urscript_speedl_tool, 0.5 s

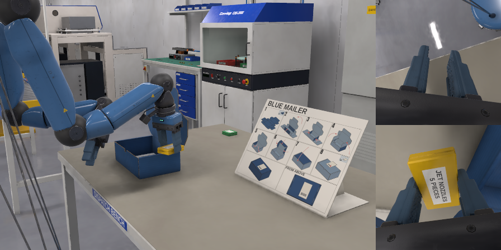R -64 411 1331, 10 99 11, -79 1 61, 49. L -352 459 1346, -14 70 -70, 11 71 69, 27. Base. Camera 1342, 0 24 97, 100 1 0

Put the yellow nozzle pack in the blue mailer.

speedl(in_tool([-0.129, 0.207, 0.031, 0.12, -0.10, 0.69]), a=5) # right
rq_move(146) # right
speedl(in_tool([0.000, 0.000, 0.000, 0.00, 0.00, 0.00]), a=5) # left
rq_move(181) # left
set_base([0.000, 0.000, 0.000])
